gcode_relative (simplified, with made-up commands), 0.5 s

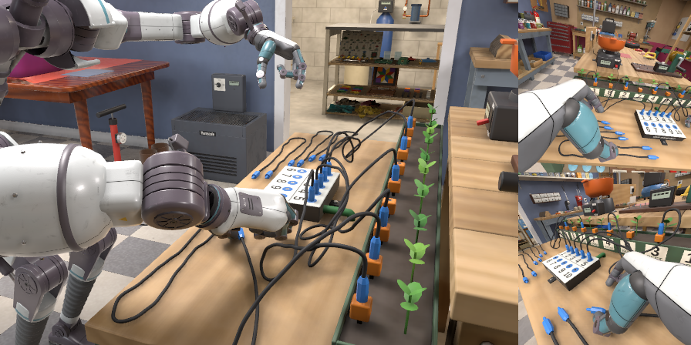R 816 -200 16, -26 58 -77, 90 44 3, 40, tips 23 16 148, 22 98 147, 9 54 92. L 692 286 192, 18 -62 -76, -96 -28 0, 50, tips 21 -9 153, 21 -106 154, 8 -54 93. Base. Camera 1084 -857 409, -35 86 -37, 93 37 0

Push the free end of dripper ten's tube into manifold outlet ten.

T1 G91 G1 X-19.4 Y-1.5 Z-12.0 A-0.4 B0.9 C4.0 S21.2
T1 M100 (thumb) 1.8 8.9 -7.6
T1 M100 (index) 2.7 -10.5 -6.5
T2 G91 G1 X0.0 Y0.0 Z0.0 A0.0 B0.0 C0.0 S49.8
